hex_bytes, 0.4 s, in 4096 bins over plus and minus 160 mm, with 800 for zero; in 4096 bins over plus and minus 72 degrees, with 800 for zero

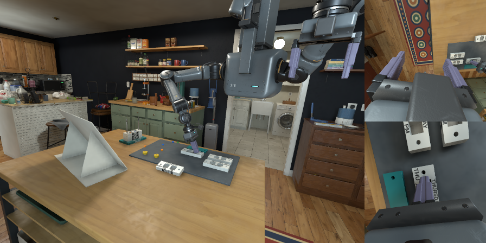R 103 395 930, 38 91 -18, -44 0 -90, 0. L 335 -38 432, 0 100 0, -73 0 69, 94. Base. Camera 432, 1 23 97, 100 -5 0

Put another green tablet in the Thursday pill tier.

8258077BD800800800FFF800800800800800800000800800800
